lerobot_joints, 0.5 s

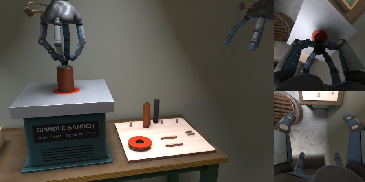R joints 36 79 -83 103 -98 93 -78, 673 -78 383, 2 11 -99, 81 -59 -5, 195, tips 0 -110 179, 109 0 179, 0 109 179, -109 0 179. L joints 85 84 -91 91 84 -89 -85, 578 681 351, 0 0 -100, 2 100 0, 36, tips 0 28 178, 30 0 179, 0 -27 179, -30 0 179. Torso joints 485. Base. Camera -255 510 475, 95 -10 -29, -10 -99 2
{"right_j1.pos": 36.1, "right_j2.pos": 78.8, "right_j3.pos": -83.4, "right_j4.pos": 103.5, "right_j5.pos": -98.0, "right_j6.pos": 92.8, "right_j7.pos": -77.6, "right_grip.pos": 100, "right_thumb_x.pos": 0.0, "right_thumb_y.pos": -109.6, "right_thumb_z.pos": 178.9, "right_index_x.pos": 109.4, "right_index_y.pos": 0.0, "right_index_z.pos": 179.0, "right_middle_x.pos": 0.0, "right_middle_y.pos": 109.4, "right_middle_z.pos": 179.0, "right_ring_x.pos": -109.4, "right_ring_y.pos": 0.0, "right_ring_z.pos": 179.0, "left_j1.pos": 85.3, "left_j2.pos": 84.3, "left_j3.pos": -90.8, "left_j4.pos": 91.1, "left_j5.pos": 84.3, "left_j6.pos": -89.1, "left_j7.pos": -85.1, "left_grip.pos": 18, "left_thumb_x.pos": 0.0, "left_thumb_y.pos": 28.1, "left_thumb_z.pos": 177.8, "left_index_x.pos": 29.9, "left_index_y.pos": 0.1, "left_index_z.pos": 178.6, "left_middle_x.pos": 0.5, "left_middle_y.pos": -27.3, "left_middle_z.pos": 178.6, "left_ring_x.pos": -29.8, "left_ring_y.pos": 0.1, "left_ring_z.pos": 178.8, "t1.pos": 485.4, "forward.pos": 0.0, "left.pos": 0.0, "turn_left.pos": 0.0}

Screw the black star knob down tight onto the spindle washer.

{"right_j1.pos": 36.1, "right_j2.pos": 78.8, "right_j3.pos": -83.4, "right_j4.pos": 103.4, "right_j5.pos": -98.0, "right_j6.pos": 92.8, "right_j7.pos": -77.6, "right_grip.pos": 100, "right_thumb_x.pos": 0.0, "right_thumb_y.pos": -109.6, "right_thumb_z.pos": 178.9, "right_index_x.pos": 109.4, "right_index_y.pos": 0.0, "right_index_z.pos": 179.0, "right_middle_x.pos": 0.0, "right_middle_y.pos": 109.4, "right_middle_z.pos": 179.0, "right_ring_x.pos": -109.4, "right_ring_y.pos": 0.0, "right_ring_z.pos": 179.0, "left_j1.pos": 85.2, "left_j2.pos": 85.3, "left_j3.pos": -92.1, "left_j4.pos": 91.1, "left_j5.pos": 85.3, "left_j6.pos": -87.6, "left_j7.pos": -138.0, "left_grip.pos": 11, "left_thumb_x.pos": 0.0, "left_thumb_y.pos": 15.2, "left_thumb_z.pos": 171.6, "left_index_x.pos": 9.2, "left_index_y.pos": 0.0, "left_index_z.pos": 168.9, "left_middle_x.pos": 0.5, "left_middle_y.pos": -5.8, "left_middle_z.pos": 167.5, "left_ring_x.pos": -9.2, "left_ring_y.pos": -1.6, "left_ring_z.pos": 169.6, "t1.pos": 485.6, "forward.pos": 0.1, "left.pos": 0.0, "turn_left.pos": 0.0}
